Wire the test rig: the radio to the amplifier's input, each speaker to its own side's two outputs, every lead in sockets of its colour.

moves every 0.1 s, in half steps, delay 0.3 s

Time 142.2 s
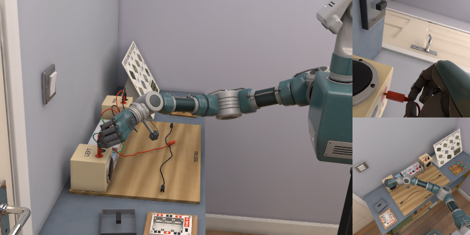C522 R444654565411541480517488402000t516538607i519552608m506543574r490540566l478539559e551645639

R506536499m500500497r500500497l500500498
R506542499m500500497r500500497l500500498
R506548499m500500497r500500497l500500498
R506548501m500500497r500500497l501501498
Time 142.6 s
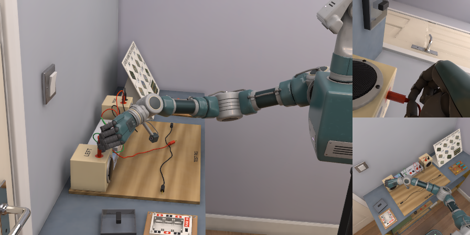C522 R444655565411541480517488402000t516538606i519551607m506544571r490540563l479540556e551646639

R506544501t508518488m500500497l500501498
Rm500500497r500501497l500501498
Rm500500497l500501498
hold
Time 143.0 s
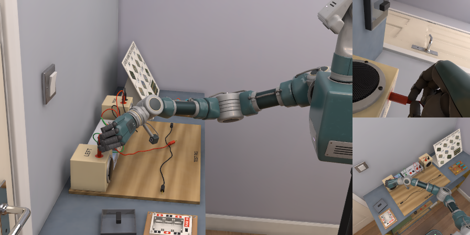C522 R444656565411540480517488402000t512540604i519551607m507544567r490540559l479540554e551647638

R506544501m500501498r500501499l500501499
R506548501i505480484
R506552501r500502499
hold
R506544501
R504522500
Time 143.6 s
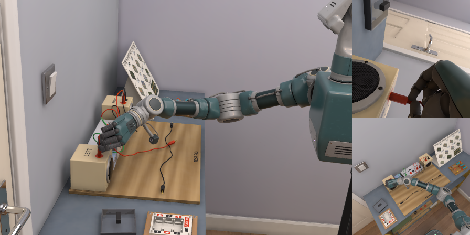C522 R444656565411540480517488402000t512540604i519551607m507545563r490541557l478542551e551647638

R500504498t508516490i504482486
R500494498t507507497i502492493m500499503r500499502l500499501
R502490500t505495501i499509499m500499507r500498507l500499504
R506488499t504489501i498517501m500499510r500498506l501498505
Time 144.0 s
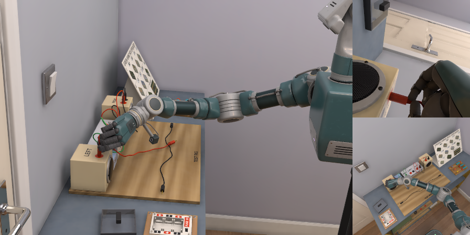C522 R444656565411541480517488402000t512540604i519550608m507545563r490543556l478542551e551647638

R508488499t504486503i497518501l500499503
R512492499t502488502i498510501m499500505r500500502l500500502
R518492500500504500500t501495501i500502500r500500502l500500502e504490518
R530488503500510498500t500499500i500499500m500500501
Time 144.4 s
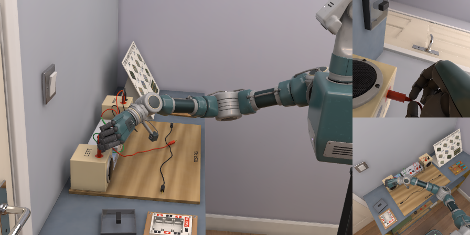C522 R443655565412542480517488402000t516536605i519558607m507543570r490541562l478541555e551646639

R543482506498516498500t500502500r500500502l500500502
R553480509498522496500r500500502e525510536
R559478509496528496500t500501500e532540517
R563478508496536496500l501499501e534560499
